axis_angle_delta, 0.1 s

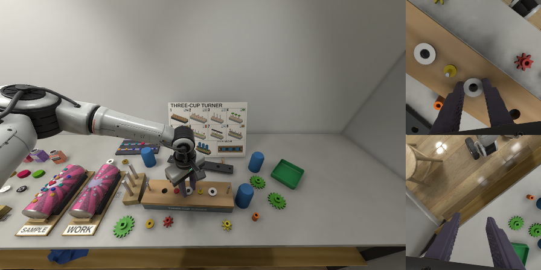R 268 -350 328, 0 0 -100, 61 79 0, 45. L 428 118 71, 0 1 -100, -79 61 1, 32. Base. Head 10 38. Camera 156 14 569, 78 13 -61, 17 -99 0

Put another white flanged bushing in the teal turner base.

right position: 0.0 0.0 0.0
left position: -0.1 0.0 0.0; rotation: -0.29 0.77 -0.57 0.2; gripper: 4.5
base: 0.0 0.0 0.0
head: -0.1 0.0
